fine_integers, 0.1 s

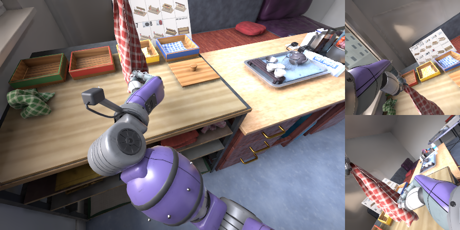R 527 95 200, 85 50 -17, 51 -86 0, 0, tips 13 42 125, 21 48 125, 4 49 126, -13 47 122. L 570 111 374, 20 13 -97, -82 -52 -24, 0, tips 13 -52 120, 23 -51 126, 3 -52 128, -13 -47 122. Base. Head 0 50. Camera 197 0 435, 64 0 -77, 0 -100 0
52732,9548,19994,-21020,-5772,-17632,0,1349,4187,12478,2101,4760,12476,444,4947,12622,-1253,4723,12171,57029,11107,37429,-25556,14137,-1700,0,1334,-5228,12030,2318,-5070,12582,280,-5176,12759,-1269,-4685,12173,0,0,0,18,8723

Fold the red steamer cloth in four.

52732,9648,19993,-21025,-5772,-17634,0,2129,8521,9811,1823,2375,11163,511,3482,11778,-1252,4791,12168,57001,11146,37444,-25565,14120,-1708,0,2028,-8128,10070,1744,-2382,11120,594,-3442,11813,-1269,-4753,12173,-279,847,-485,6,8725
